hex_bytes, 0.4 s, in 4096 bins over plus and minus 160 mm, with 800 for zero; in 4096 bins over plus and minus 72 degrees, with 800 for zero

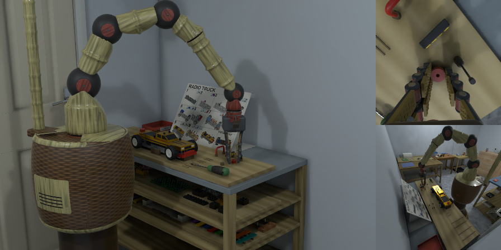R 181 656 2024, 0 100 -1, 100 0 6, 23. Camera 697, 0 25 97, 100 1 0

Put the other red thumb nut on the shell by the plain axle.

8A262C60B80A80262FFFB
